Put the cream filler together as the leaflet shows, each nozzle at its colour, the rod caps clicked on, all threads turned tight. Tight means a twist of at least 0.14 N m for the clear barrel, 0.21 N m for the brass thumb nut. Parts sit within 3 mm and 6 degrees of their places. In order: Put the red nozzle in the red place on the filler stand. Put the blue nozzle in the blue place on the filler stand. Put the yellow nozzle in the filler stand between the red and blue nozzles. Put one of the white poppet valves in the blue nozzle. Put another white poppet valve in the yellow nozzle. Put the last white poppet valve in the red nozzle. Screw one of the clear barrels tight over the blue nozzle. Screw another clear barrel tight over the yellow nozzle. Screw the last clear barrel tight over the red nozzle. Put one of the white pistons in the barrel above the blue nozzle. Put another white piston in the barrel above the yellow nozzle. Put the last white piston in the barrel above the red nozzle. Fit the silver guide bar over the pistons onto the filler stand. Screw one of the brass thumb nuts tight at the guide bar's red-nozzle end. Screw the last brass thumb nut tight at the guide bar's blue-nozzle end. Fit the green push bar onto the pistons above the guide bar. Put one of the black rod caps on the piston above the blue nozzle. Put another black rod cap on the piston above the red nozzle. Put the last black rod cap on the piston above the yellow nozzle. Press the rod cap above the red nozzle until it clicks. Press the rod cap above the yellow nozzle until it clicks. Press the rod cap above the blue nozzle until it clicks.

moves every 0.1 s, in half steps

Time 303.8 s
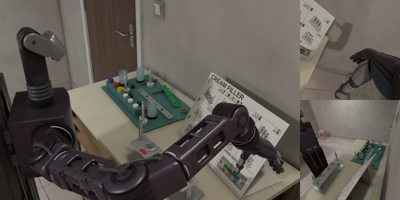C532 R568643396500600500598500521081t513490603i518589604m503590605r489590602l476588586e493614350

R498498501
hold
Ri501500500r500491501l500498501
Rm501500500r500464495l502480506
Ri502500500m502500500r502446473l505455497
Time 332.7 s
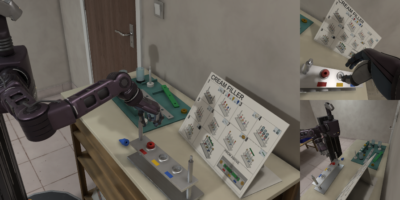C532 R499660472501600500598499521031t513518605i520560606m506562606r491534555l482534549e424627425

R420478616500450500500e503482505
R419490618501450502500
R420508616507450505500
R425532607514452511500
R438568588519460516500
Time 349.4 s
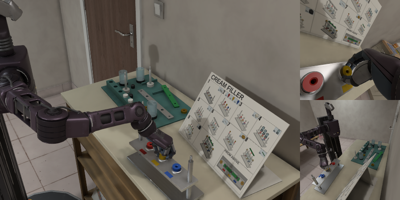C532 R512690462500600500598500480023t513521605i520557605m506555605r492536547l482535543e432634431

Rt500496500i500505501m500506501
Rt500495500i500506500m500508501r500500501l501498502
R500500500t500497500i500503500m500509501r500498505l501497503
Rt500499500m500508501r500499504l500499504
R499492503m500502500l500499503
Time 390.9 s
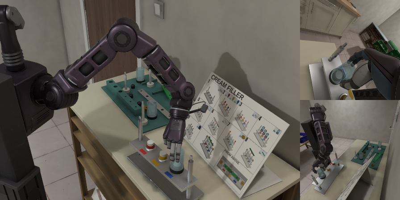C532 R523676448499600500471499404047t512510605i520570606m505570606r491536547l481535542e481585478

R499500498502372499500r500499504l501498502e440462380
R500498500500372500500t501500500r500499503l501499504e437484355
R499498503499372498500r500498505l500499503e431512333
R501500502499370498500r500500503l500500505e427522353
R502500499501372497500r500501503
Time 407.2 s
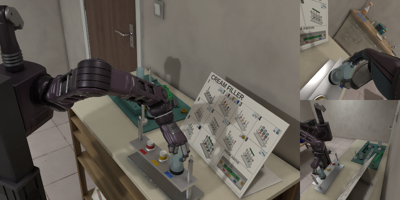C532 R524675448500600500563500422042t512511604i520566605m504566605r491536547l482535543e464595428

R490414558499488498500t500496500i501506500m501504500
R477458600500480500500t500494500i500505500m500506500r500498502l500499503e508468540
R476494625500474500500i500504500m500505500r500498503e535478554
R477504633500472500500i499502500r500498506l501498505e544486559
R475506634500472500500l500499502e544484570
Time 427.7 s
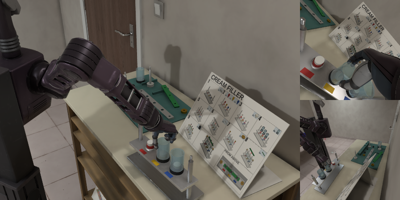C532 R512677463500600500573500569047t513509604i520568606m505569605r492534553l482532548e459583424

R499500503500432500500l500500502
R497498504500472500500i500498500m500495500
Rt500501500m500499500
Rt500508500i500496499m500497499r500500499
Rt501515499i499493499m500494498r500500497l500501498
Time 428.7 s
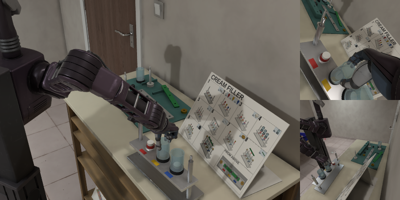C532 R512677462500600500558500581040t512512604i520565605m504564605r492534552l483533547e459586422

R499498503499566498500r500500498l500500498
R499498503499574498500
R499498503500582500500t502519497m501491498r499500498l500501498e522464547
R499498503500590500500
R500498504500592500500
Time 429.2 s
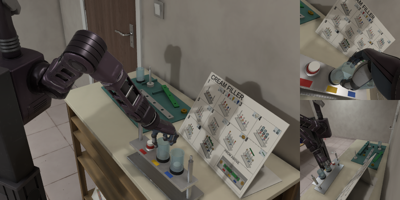C532 R512677462500600500596500529040t511511604i520564605m505564605r492534549l482534544e462577431

R499498503499592498500t503520497r500501499l500501499
R499498503500592500500
R499498503500592500500e546496558
R499498503500592500500t507520497i498491499r500501499l500501499
R499498503497592499500
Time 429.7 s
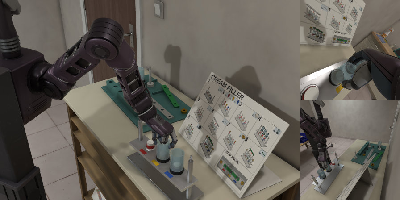C532 R512677463500600500591500459040t507512604i521564605m506564605r492535548l482535543e473575445

R498500501500500500500t511520497i498492499m499490497r500501499
R499500503t514520497
R496498502
hold
hold
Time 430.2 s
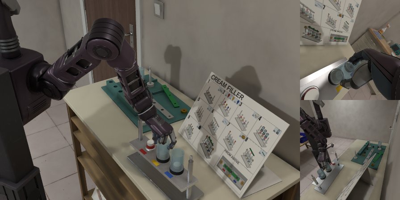C532 R512677462500600500588500452040t511512605i520564605m506563605r492536547l482535542e472575444

Rt508519497m499492498
R502498508500496500500t504509499i499496499m500496499
R503496510500486500500t500499500i500501500m501500500
R504484509500448500500t500497500i500502500m500502500
R503472507500408500500t501496500i501504500m500504500
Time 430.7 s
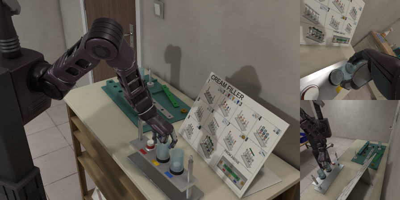C532 R513676463500600500593500464044t510509605i520566605m506565605r492536547l482535542e470574443

R499462503500382500500t501497500i500505500m500504500
R503462501500380500500
R543466506500404500500t500500499i500502500m500503500r500499501l500499501
R581472517500436500500t501501500r500498503l501498502
R571482519500468500500t501502500r500499505l500499503
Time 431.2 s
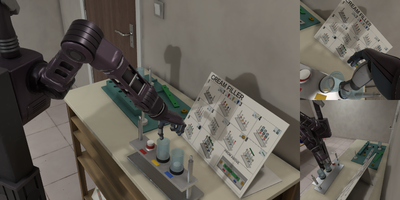C532 R518668464500600500591500542051t511506604i520570605m505569605r492535547l482535543e461573435

R532492511r500499504l501498504
R501496502l500499505
Rr500500502
Rr500500502
hold
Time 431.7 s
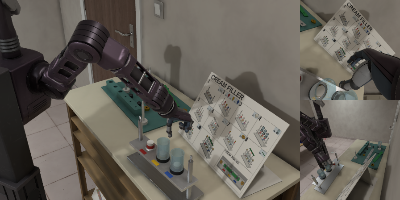C532 R525667465500600500586500550050t512508604i520570605m505570605r492534553l482533549e463574436

R502502504r500500502l501500501
R501502506
hold
Rr500500501
R499500503
hold
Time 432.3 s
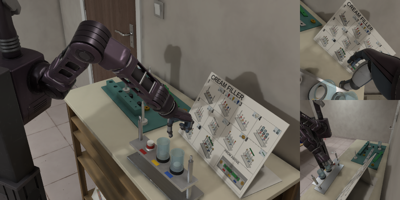C532 R525667466500600500587500550050t512508604i520570605m505570605r492534555l483533550e464574436

hold
R499494503
R499482503e502484499
R498464501e502466499
R498450501e502454499
R498448501e501452502
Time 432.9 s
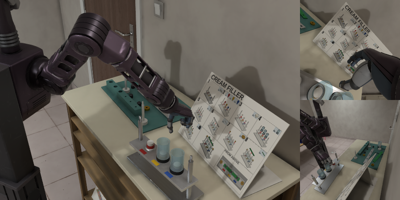C532 R525661466500600500587500550050t512508604i520570605m505570605r492534555l483533550e464568436

R499454503e502456499
R499470503e505470497
Re505488497
R499498503
hold
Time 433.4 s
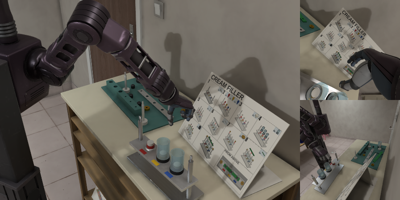C532 R525655466500600500587500550050t512508604i520570605m505570605r492534555l483533550e464562436

hold
hold
B501501503
B504504513
B508510528
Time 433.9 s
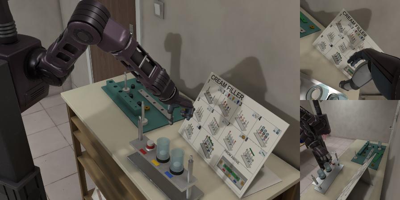C532 R525655468500600501586500551050t512508604i520570605m505570605r492534555l483533550e464562438

R497498508 B513516544
B517521557
B519524566
B520525570
B520525568
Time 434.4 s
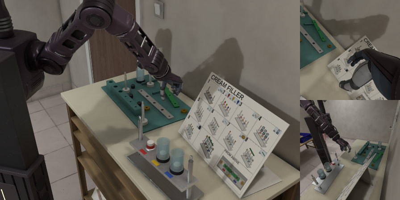C532 R518655512500600500573500568050t512508604i520570605m505570605r492534555l483533550e465561469

B518522562
B515519552
B511514539
B507508522
B503503510
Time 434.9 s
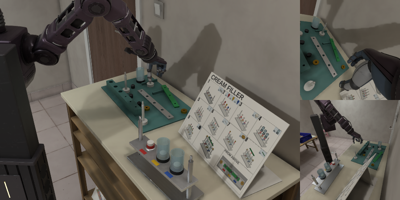C532 R505655545500600500560500580050t512508604i520570605m505570605r492534555l483533550e460562494

B506503514
B512506530
B519510547
B525514560
B528516566
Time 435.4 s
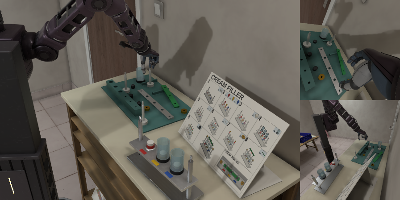C532 R496655569500600500550500587050t512508604i520570605m505570605r492534555l483533550e457561514

B529517570
B528516568
B524514560
B519511547
B513507533
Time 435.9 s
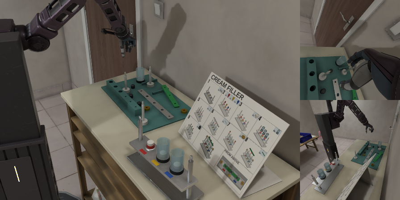C532 R471655609500600500530500595050t512508604i520570605m505570605r492534555l483533550e444562547

B507503516
hold
hold
hold
hold
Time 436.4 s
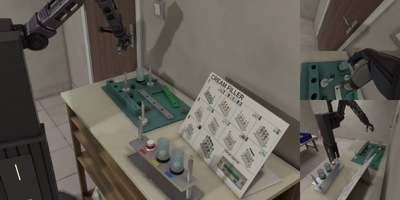C532 R466655615500600500526500597050t512508604i520570605m505570605r492534555l483533550e443562551

hold
hold
hold
hold
R520526533500482500500
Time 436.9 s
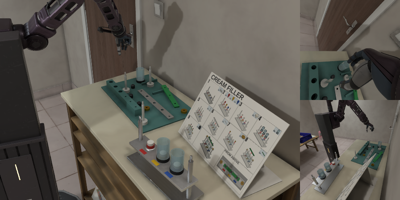C532 R465655615500600500526500597050t512508604i520570605m505570605r492534555l483533550e443562551

R540554565499464498500t500498500i500502500m500502500
R553578583499454498500
R555582582499456498500m500502500
R551582578502456499500
R547582575502458499500
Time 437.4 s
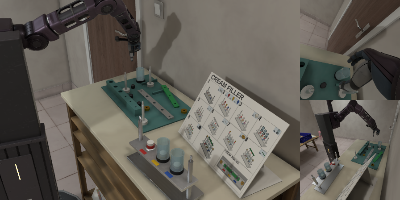C532 R478672633500600500492500600053t512506604i520572605m505572605r492534555l483533550e455584567

R543582571502460499500
R540582565501464497500
R528560544501476497500
R510528517
R501504502
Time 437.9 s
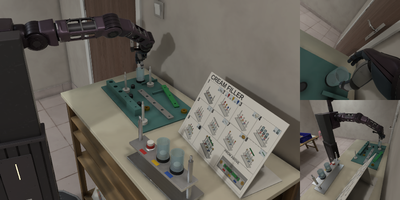C532 R486688646500600500468500595054t512506604i520572605m505572605r492534555l483533550e457612581

hold
R497498499500500500500
hold
hold
R498520496
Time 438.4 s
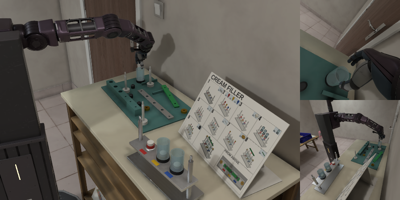C532 R486688646500600500468500595054t512506604i520572605m505572605r492534555l483533550e457612581

R497540495t500501500
R497544495t501506500i500497500m500497500
R497530499t500503500
R497514499t501507500i500496500m500496500r500500499
Rt500499500i500499500m500499500r499500500
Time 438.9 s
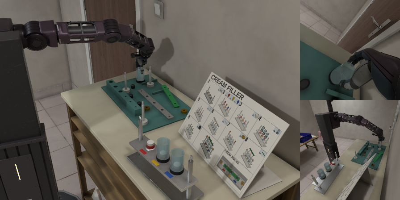C532 R486696645500600500468500595048t513510604i520570605m505570605r492534555l483533550e456618583

Rt500499500r499500500
Rt500499500i500495500m500495500r500500501
hold
Ri500495500m500495500
Rt500501500i500499500m500499500
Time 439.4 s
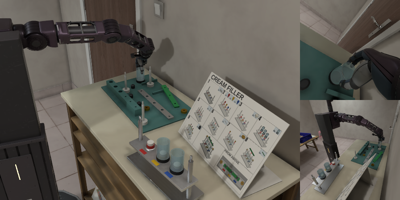C532 R486696645500600500468500595043t513509604i520565605m505565605r492534556l482533550e456618583

Rt500509499i499497499m500497499r500500499l500500499
Rt501516498i499494499m500494498r500500497l500500498
R496492495t501520497i499492499m500492498
R500458476500498500500i499491499l501500498
R503420450500496500500t501519497i499490499m500490498r500500498l501500498
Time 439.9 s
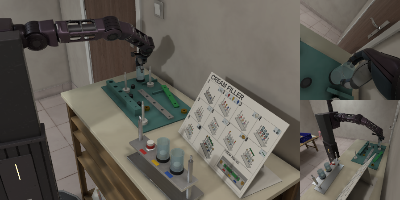C532 R486691643500600500467500594040t513512604i520565605m505565605r492534553l483533548e457615581

R505402427500494500500r500500498
R504406412500494500500r500500498l500500498e504400443
R506416402500494500500e498412436
R507426399500492500500r500500498l500500498
R508434396500492500500
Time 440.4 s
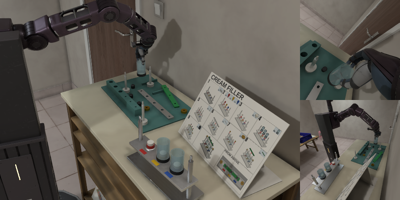C532 R489671620501600501462500592040t512512604i520565606m505564605r492534550l482533545e457590567

R507444399498492501500
R505466431498494501500r500501498l500501499
R500486471
hold
hold
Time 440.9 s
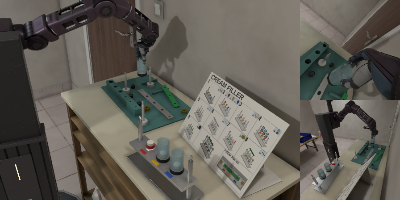C532 R490665609500600500459500591040t512512604i520565606m505564605r492534548l482534544e456583559

hold
Rr499501499l500501499
hold
R496496497
hold
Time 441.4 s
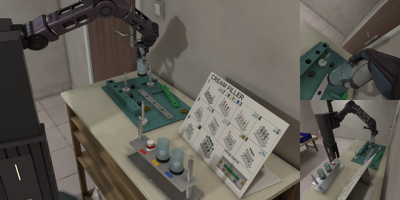C532 R490665609500600500459500591040t512512604i520565606m505564605r491535547l482535543e456583559

hold
hold
hold
B500500495
B500500486
B500500474
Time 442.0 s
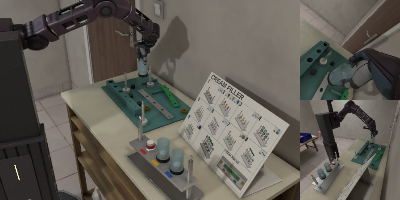C532 R492665605500600500461500592040t512512604i520565606m505564605r491535547l482535543e456582557

R497498499 B500500462
B499500451
B499500442
B500500435
B500501429
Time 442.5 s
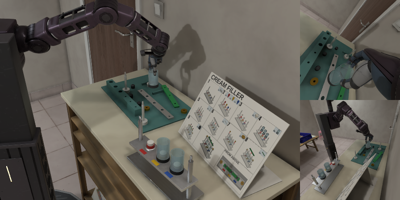C532 R505664574500600500481500598040t512512604i520565606m505564605r491535547l482535543e460582537

B500501424
B499500421
B499500420
Rt502519497m500491498r500501499 B499500421
B500500425
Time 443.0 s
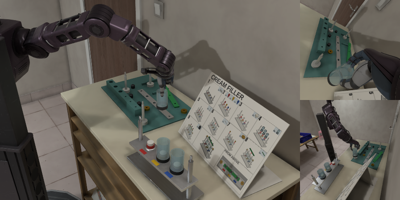C532 R513665528500600500510500600040t513512604i520565606m505564605r491536547l482535543e459582505

B500500430
B500501435
B500501444
B500500454
B499500464
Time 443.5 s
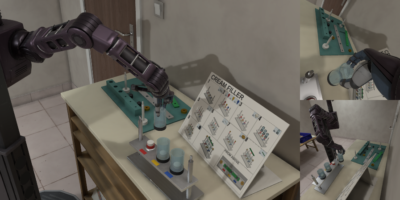C532 R510664494500600500531500595040t513512604i520565606m505564605r491536547l482535543e452582481

B499500475
B500500487
hold
hold
hold
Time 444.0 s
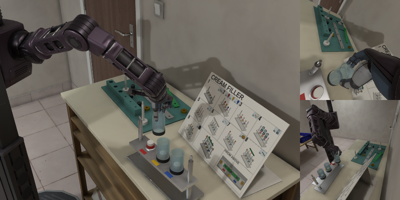C532 R509664488500600500534500594040t513512604i520565606m505564605r491536547l482535543e450582477

hold
R495500498500496500500
R484504481500478500500
R470512461500456500500
R462516447500442500500
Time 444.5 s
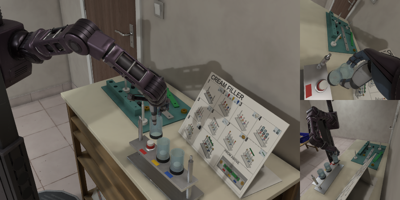C532 R505666483500600500515500599040t513512605i520565606m505564605r491536547l482535543e451585475

R460514448500444500500
R474508468500464500500
R489502490
R496498502498496501500
hold
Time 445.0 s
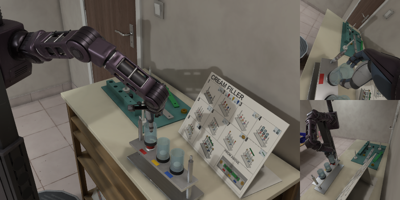C532 R501668477500600500494500600040t513512605i520565606m505564605r491536547l482535543e452590474

hold
R498502505500504500500
R497506508500506500500
R497514508
R497520504
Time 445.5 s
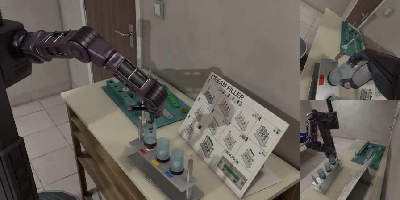C532 R501670478500600500496500600040t513512605i520565606m505564605r491536547l482535543e452590474

R499524503
R499522503
R499514503
R496506502498508501500
R496500502498548501500
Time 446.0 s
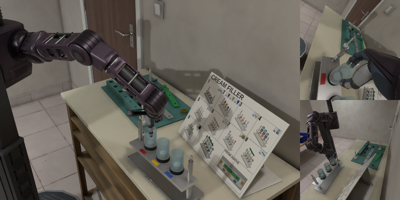C532 R501673478500600500500500600040t512512604i520565606m505564605r491536547l482535543e453593474

R496500500500590500500
R496500500500616500500
R496500500500622500500
R496500502500624500500
R496500502500624500500
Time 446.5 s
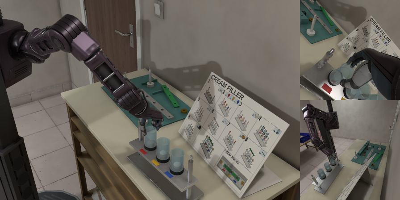C532 R501674477500600500583500556040t512512604i520565606m505564606r491536547l482535543e441580469

R496502502500624500500
R494502501499624503500e446540442
R493502503499622503500e471556454
R495502503499622503500t503518497i498488498m500490497e509552482
R495502504500624500500
